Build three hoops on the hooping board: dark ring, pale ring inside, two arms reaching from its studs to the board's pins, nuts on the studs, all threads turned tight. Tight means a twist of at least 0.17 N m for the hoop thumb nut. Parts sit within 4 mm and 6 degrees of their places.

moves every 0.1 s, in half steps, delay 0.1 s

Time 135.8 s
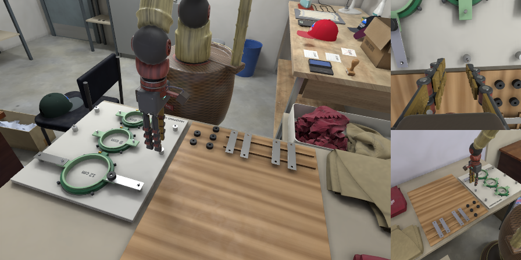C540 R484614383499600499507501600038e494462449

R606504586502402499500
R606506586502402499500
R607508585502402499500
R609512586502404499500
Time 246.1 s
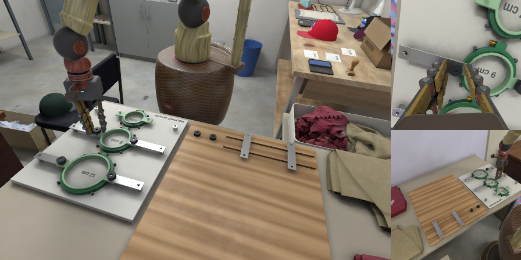C540 R421623401500600500596500529033e461470452

R501498504500372500500
R501498504500370500500
R500496503500372500500
R500496503500372500500
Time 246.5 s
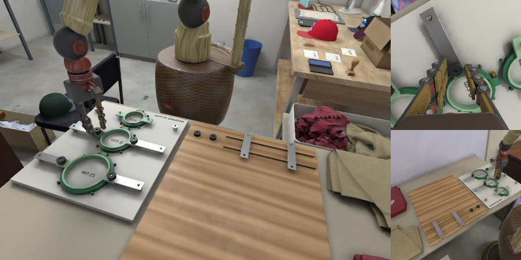C540 R421623401500600500538500593033e461470452

R498496504500370500500
R498498504500370500500
R498498501501370502500
R498496501500370503500
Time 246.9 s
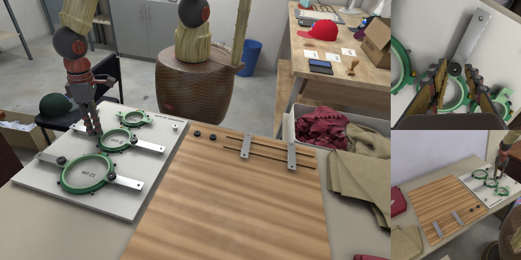C540 R421623401500600500451500587033e461470452

R501496502500370500500
R500496503500372500500
R498498501500372500500
R498496501500370500500
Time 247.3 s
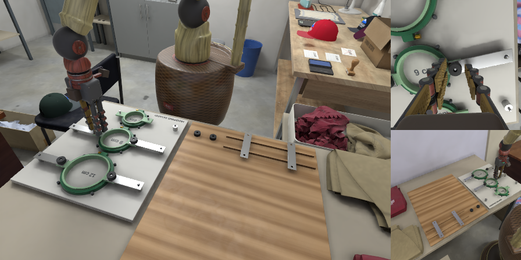C540 R420623401500600500401500517033e461470452

R501496502500370500500
R501496502501370502500
R501498502501370502500
R501498502500370500500
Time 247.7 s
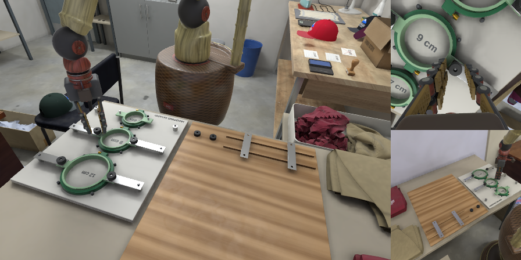C540 R421623401500600500426500433033e461471452

R500496503500372500500
R500496503500372500500
R501496502500370500500
R501498502500370500500
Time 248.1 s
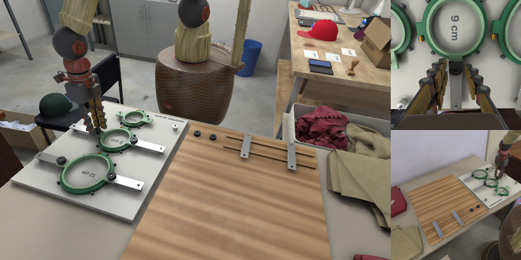C540 R421623401500600500495500400033e461471452

R500498503498370501500
R500496503498398501500
R501496504500446500500
R501496502500484500500
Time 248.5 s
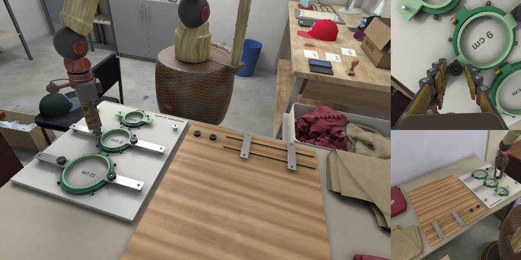C540 R421623401500600500559500420033e461470452

hold
hold
R500496503500500500485
hold
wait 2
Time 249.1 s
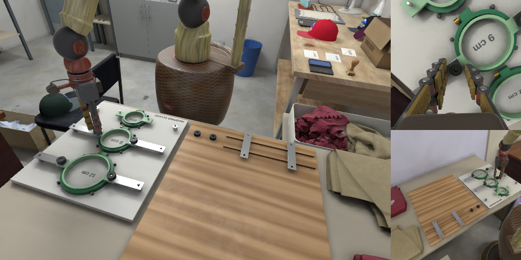C540 R421623401500600500560500420032e461470452

hold
hold
hold
hold
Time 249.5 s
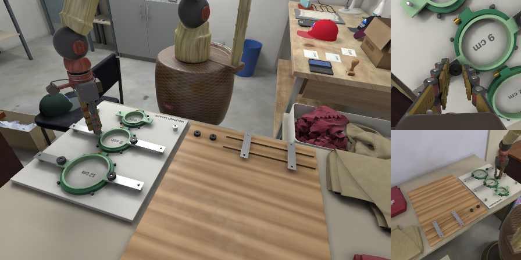C540 R421623401500600500560500420023e461470452

R500498503500508500494
R500498503500550500500
R500498503499596498500
R500498503499624498500
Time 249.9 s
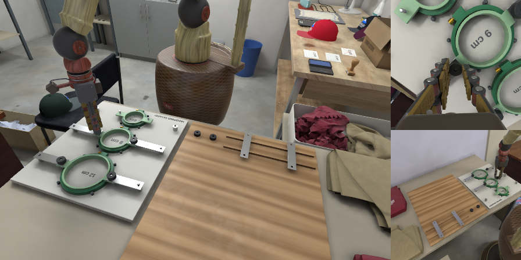C540 R421623401500600500521500402022e461471452

R500498503500630500500
R500498503500630500500
R500498503499628498500
R500498503499630498500
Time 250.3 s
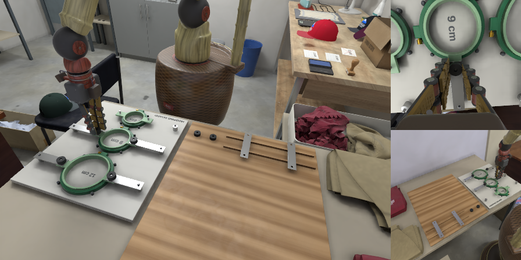C540 R421623401500600500437500422022e461471452

R500498503500630500500
R500498503500630500500
R500498503498630501500
R500498503498630501500
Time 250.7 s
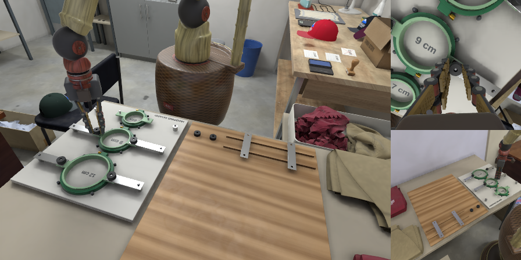C540 R421623401500600500400500490022e461471452

R500498503499628498500
R500498503499628498500
R500498503499630498500
R500498503498630501500
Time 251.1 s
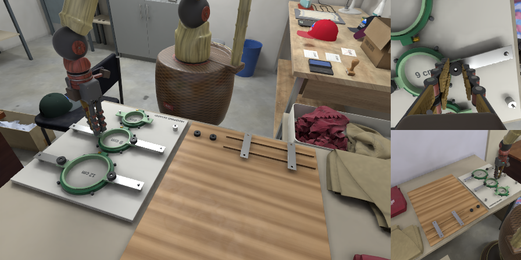C540 R421623401500600500430500571022e461471452

R500498503498630501500
R500498503500630500500
R500498503499630498500
R500498503499630498500
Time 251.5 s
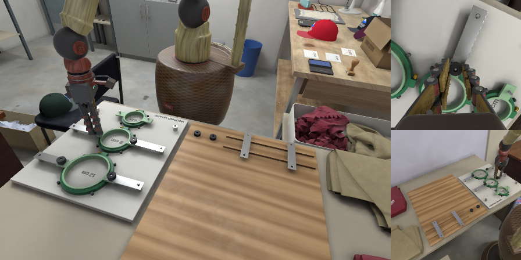C540 R421623401500600500512500599022e461471452

R500498503498630501500
R500498503498630501500
R500498503498628501500
R500498503499630498500
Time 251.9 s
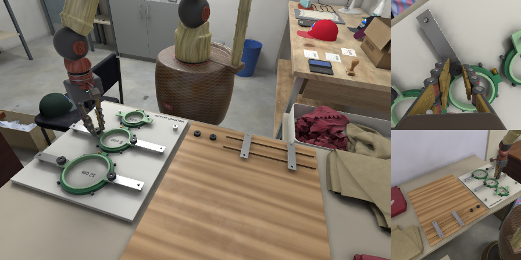C540 R421623401500600500585500553022e461471452

R500498503499622498500
R500498503500580500500
hold
R500498503500506500500
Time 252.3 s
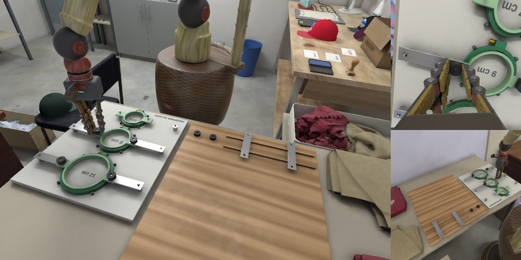C540 R421623401500600500600500498022e461471452

hold
hold
R500498503500500500511
hold
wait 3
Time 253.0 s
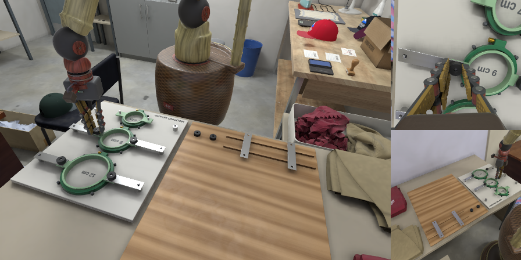C540 R421623401500600500600500497022e461471452

hold
hold
hold
R501496502500474500500
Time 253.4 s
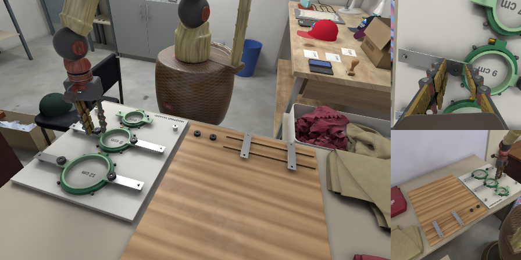C540 R421623401500600500600500497033e461471452

R500496503500426500500
R500496503500390500500
R500496503500376500500
R500496503500374500500
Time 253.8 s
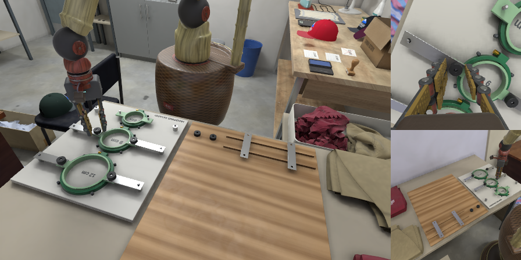C540 R421623401500600500582500557033e461471452

R500498503500372500500
R500498503500374500500
R500498503500374500500
R500496503498374501500
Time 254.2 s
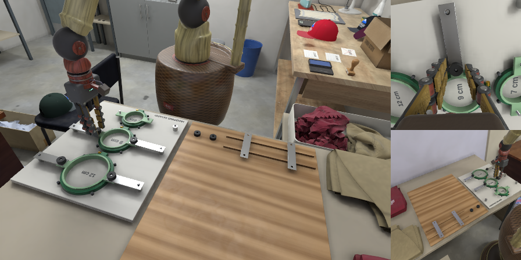C540 R421623401500600500519500598033e461471452

R498496504498372501500
R498496504500374500500
R500498503501374502500
R500498500501374502500
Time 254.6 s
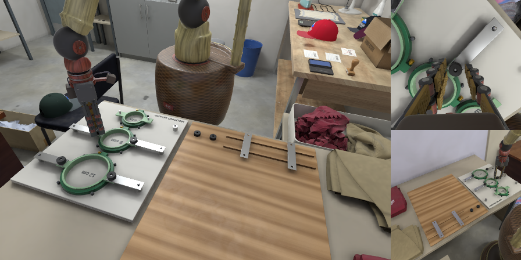C540 R421623402500600500437500578033e461471453

R501498502500372500500
R498496501500374500500
R500496503500374500500
R500496503501374502500
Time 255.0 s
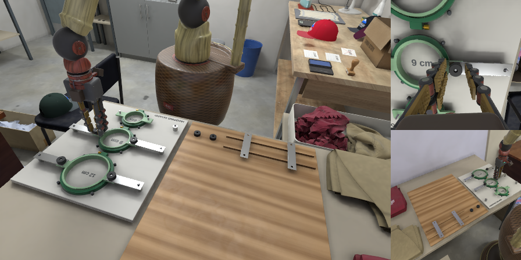C540 R421623401500600500400500501033e461471453

R501496502501374502500
R501498502500374500500
R501496502500372500500
R500498503500398500500
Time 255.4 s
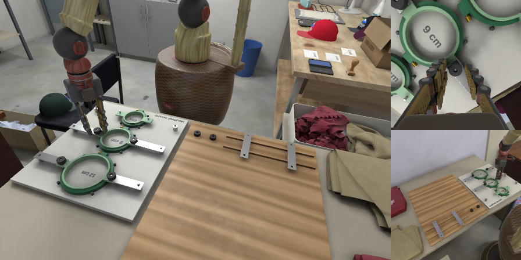C540 R421623401500600500444500417033e461471452

R500496503500446500500
hold
hold
hold
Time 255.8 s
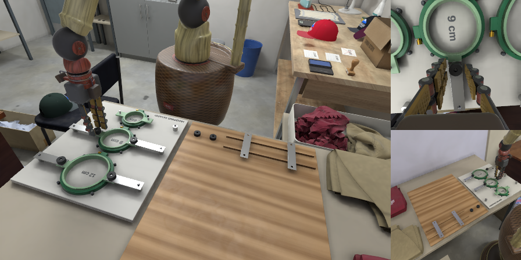C540 R421623401500600500465500406033e461471452

R501498502498500501481
hold
hold
hold
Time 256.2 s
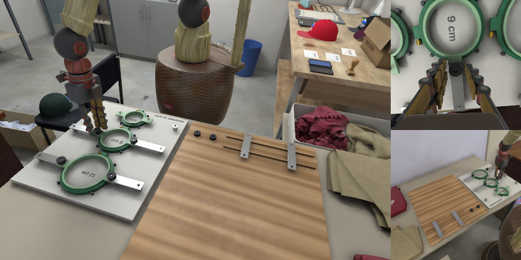C540 R421623401500600500465500406033e461471453

hold
hold
hold
hold
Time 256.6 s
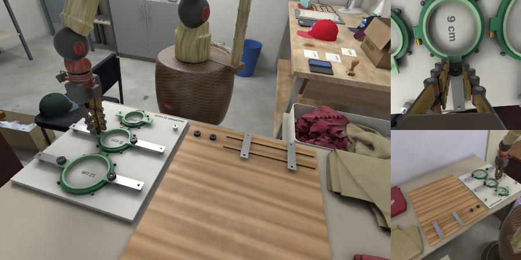C540 R421623401500600500465500406022e461471453

hold
R500496503500500500490
R500496503500526500500
R500496503499572498500
R500496503499610498500
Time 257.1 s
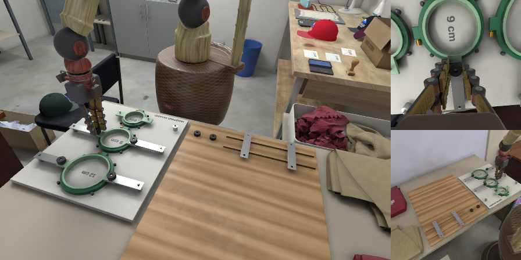C540 R421623401500600500455500411022e461471453

R498496504499624498500
R500496503500626500500
R500496503500628500500
R500496503499628498500
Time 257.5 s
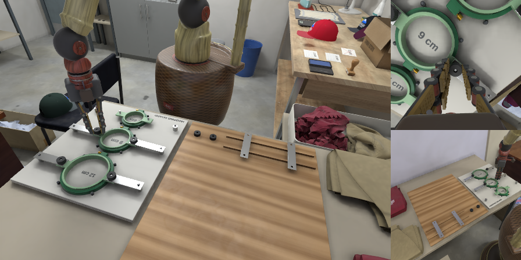C540 R421623401500600500403500475022e461471453

R498496504499626498500
R500496503499626498500
R500496503499626498500
R500496503499628498500
